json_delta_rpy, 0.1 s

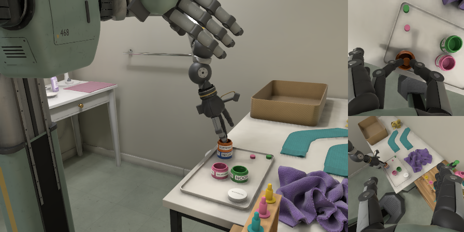R 499 -179 444, 50 56 -66, 68 -73 -10, 126, tips 0 -75 145, 23 74 147, 0 74 147, -23 74 147. L 516 210 81, 35 -1 -94, 0 -100 1, 12, tips 0 17 145, 23 -91 138, 0 -12 147, -23 -90 138. Camera 584 -709 473, -24 91 -33, 97 24 -4

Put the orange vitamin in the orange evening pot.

{"right": {"position": {"x": -0.4, "y": -0.1, "z": 0.1}}, "left": {"grip": 0.00}}
